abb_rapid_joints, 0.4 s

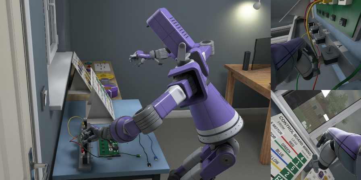R joints 90 115 -70 123 20 3 54, 467 -424 335, 71 -7 -70, 65 44 62, 14, tips 17 27 106, 17 67 108, 7 43 74, -10 40 66. L joints 94 70 -104 110 -45 -26 51, 564 266 83, 85 27 -45, -31 95 -3, 4, tips 16 -33 106, 18 -60 108, 7 -45 62, -10 -43 56. Torso joints 402. Base. Camera 0 1576 843, 20 -92 -32, -97 -22 3
T_ROB_R: MoveAbsJ [89.8,115.3,-69.6,123.1,20.1,2.9,54.5], vmax, fine, tool0;
T_ROB_R: g_MoveTo 13.8;
T_ROB_R: Set_thumb [17.5,26.6,106.4];
T_ROB_R: Set_index [17.2,67.5,107.8];
T_ROB_R: Set_middle [6.6,43.4,74.3];
T_ROB_R: Set_ring [-9.9,40.5,66.2];
T_ROB_L: MoveAbsJ [93.8,69.7,-104.5,109.5,-44.9,-25.7,50.9], vmax, fine, tool0;
T_ROB_L: g_MoveTo 4.1;
T_ROB_L: Set_thumb [16.0,-33.1,106.2];
T_ROB_L: Set_index [18.0,-59.6,108.3];
T_ROB_L: Set_middle [6.6,-44.8,62.2];
T_ROB_L: Set_ring [-9.9,-43.4,56.0];
Set_torso [402.0];
Set_base [0.0,0.0,0.0];

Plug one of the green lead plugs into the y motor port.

T_ROB_R: MoveAbsJ [89.6,115.3,-69.4,123.1,20.2,2.9,54.5], vmax, fine, tool0;
T_ROB_R: g_MoveTo 14.0;
T_ROB_R: Set_thumb [16.8,26.2,106.7];
T_ROB_R: Set_index [17.1,68.1,107.5];
T_ROB_R: Set_middle [6.6,43.5,74.4];
T_ROB_R: Set_ring [-9.9,40.6,66.2];
T_ROB_L: MoveAbsJ [94.0,69.7,-104.6,109.6,-44.1,-25.4,50.4], vmax, fine, tool0;
T_ROB_L: g_MoveTo 2.6;
T_ROB_L: Set_thumb [16.5,-32.6,106.2];
T_ROB_L: Set_index [18.0,-59.6,108.4];
T_ROB_L: Set_ring [-9.8,-43.4,56.1];
